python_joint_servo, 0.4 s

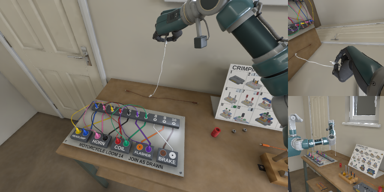R joints 93 23 -58 83 82 -68 -50, 646 59 1250, 68 7 -73, -9 100 1, 0, tips 16 36 106, 19 54 108, 7 45 63, -10 43 56, -22 42 51. Torso joints 707. Base. Camera 135 17 1432, 70 18 -69, 24 -97 0
arm.servo_j([1.615, 0.397, -1.020, 1.453, 1.425, -1.189, -0.868])
arm.gripper.move(0.000)
arm.move_thumb(0.016, 0.036, 0.106)
arm.move_index(0.019, 0.054, 0.108)
arm.move_middle(0.007, 0.045, 0.063)
arm.move_ring(-0.010, 0.043, 0.056)
arm.move_little(-0.022, 0.042, 0.051)
torso.move(0.707)
base.move(0.000, 0.000, 0.000)

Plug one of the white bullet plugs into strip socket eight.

arm.servo_j([1.461, 0.685, -0.937, 1.704, 1.539, -1.165, -0.998])
arm.move_thumb(0.017, 0.045, 0.101)
arm.move_index(0.021, 0.044, 0.101)
arm.move_middle(0.007, 0.044, 0.063)
arm.move_ring(-0.011, 0.043, 0.056)
arm.move_little(-0.021, 0.041, 0.051)
torso.move(0.704)
